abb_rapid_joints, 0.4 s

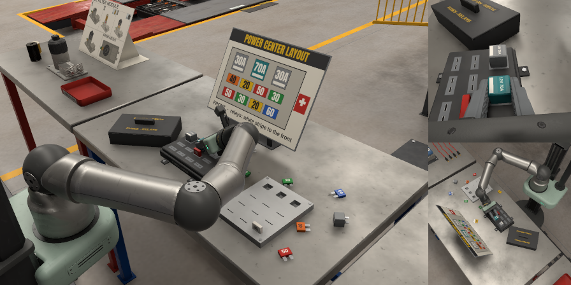R joints 83 89 82 106 -32 55 -78, 509 -81 52, 19 85 -50, 97 -22 0, 27. Torso joints 521. Base. Camera -341 -796 767, 66 52 -54, 59 -80 -5
MoveAbsJ [83.2,88.7,82.0,106.1,-31.8,55.1,-78.4], vmax, fine, tool0;
g_MoveTo 27.1;
Set_torso [520.9];
Set_base [0.0,0.0,0.0];

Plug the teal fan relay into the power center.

MoveAbsJ [83.2,88.5,82.1,106.1,-31.7,55.1,-78.3], vmax, fine, tool0;
g_MoveTo 42.1;
